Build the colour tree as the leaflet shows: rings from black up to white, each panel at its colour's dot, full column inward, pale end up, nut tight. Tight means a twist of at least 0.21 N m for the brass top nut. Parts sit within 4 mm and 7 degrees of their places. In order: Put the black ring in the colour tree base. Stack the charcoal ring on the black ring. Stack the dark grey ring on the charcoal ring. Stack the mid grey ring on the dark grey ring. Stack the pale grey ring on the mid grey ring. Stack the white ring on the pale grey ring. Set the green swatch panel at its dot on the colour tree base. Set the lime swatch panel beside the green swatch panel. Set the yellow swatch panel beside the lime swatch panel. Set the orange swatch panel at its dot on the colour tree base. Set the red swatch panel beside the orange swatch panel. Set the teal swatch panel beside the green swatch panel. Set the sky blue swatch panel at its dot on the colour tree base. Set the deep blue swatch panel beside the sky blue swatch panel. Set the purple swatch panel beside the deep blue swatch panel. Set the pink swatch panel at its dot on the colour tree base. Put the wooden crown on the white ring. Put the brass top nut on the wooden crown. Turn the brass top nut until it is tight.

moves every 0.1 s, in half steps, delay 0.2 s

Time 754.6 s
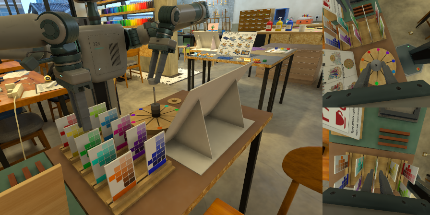C525 R437565365500600500429499570021e353500376 L485557440470593477438500579040e547491530

hold
hold
L500498504
hold
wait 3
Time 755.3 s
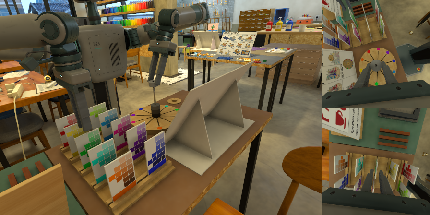C525 R437565365500600500429499570021e353501376 L485558440470593477438500579040e547492530

hold
L500498504
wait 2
L500500504
L500502506
L500504506
L500508504e500500500
L500510504
L500512502
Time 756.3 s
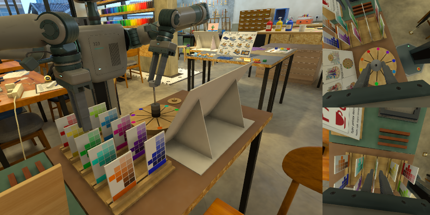C525 R437565365500600500429499570021e353501376 L485559441470593477438500579040e547492530

L500512504
L500512504
L500512504
L500512504
